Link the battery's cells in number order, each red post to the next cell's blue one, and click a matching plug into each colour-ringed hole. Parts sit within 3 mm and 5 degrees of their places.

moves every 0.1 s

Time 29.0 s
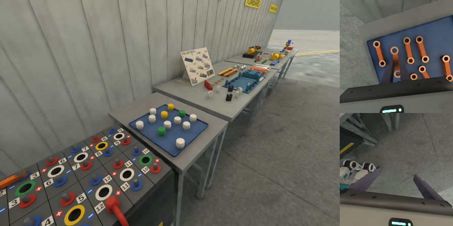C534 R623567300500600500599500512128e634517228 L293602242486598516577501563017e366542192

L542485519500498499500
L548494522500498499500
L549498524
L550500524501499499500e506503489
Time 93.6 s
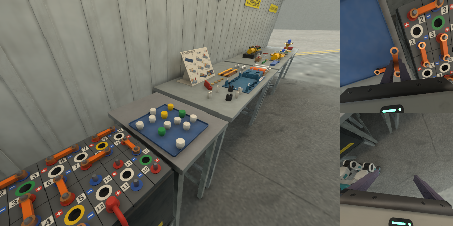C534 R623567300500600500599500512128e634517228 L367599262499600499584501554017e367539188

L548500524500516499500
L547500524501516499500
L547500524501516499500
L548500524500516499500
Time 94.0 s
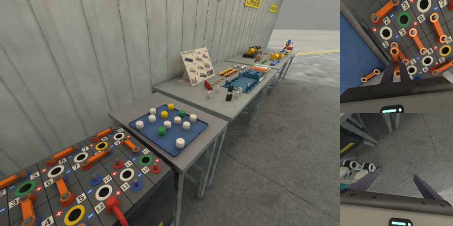C534 R623567300500600500599500512128e634517228 L388600273499600500595501532017e364540202

L548499524500516500500
L547500524500516500500
Re500500501 L547500524500516499500e503501551
L547500524500516499500e507499553
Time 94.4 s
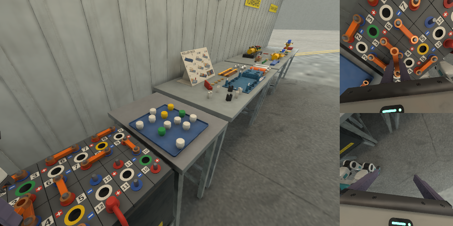C534 R623567300500600500599500513128e634517228 L409600283499600499600501508017e363542224

L547499524501516500500e512500554
L548500524500516499500e516501554
L548500524500516499500
L547500524501516499500
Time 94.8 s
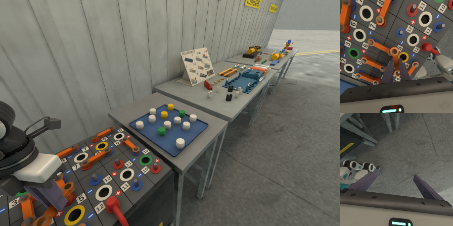C534 R623567300500600500599500513128e634517228 L429600293499600499599500484017e371542248

L547499524501516499500
L548499524500516499500
L548500524500516500500
L547500524501516500500
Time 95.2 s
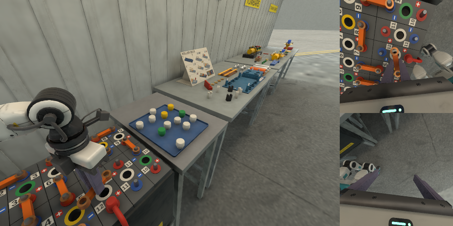C534 R623567300500600500599500513128e634517228 L450600303499600499592500461017e385543269

L547499524501516499500
L547499524501516499500e539496530
L544500522501515500500
L539500520501513500500
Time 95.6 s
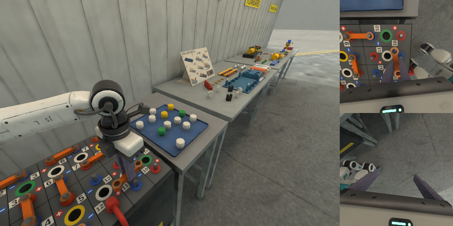C534 R623567300500600500599500513128e634517228 L470600313499600499580500440017e403542282

L530500516501510499500
L520501511501507499500
L510503505500504500500
L503505501
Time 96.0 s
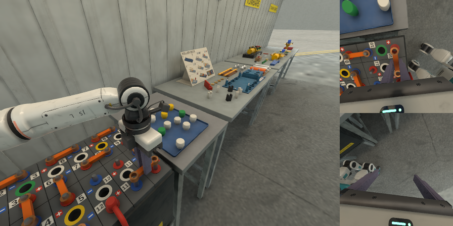C534 R623567300500600500599500512128e634517228 L480601318499600500573500431017e413542287

L500504500
L499501500501500499500
hold
hold
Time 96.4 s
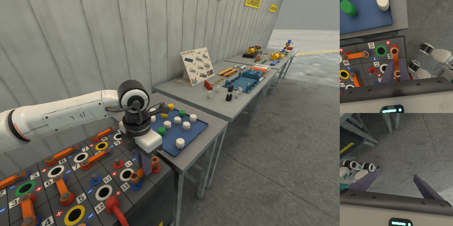C534 R623567300500600500599500512128e634517228 L480602318500600500572500431017e412542287

L500503500
L500507500499499500500
L500513500
L500517500
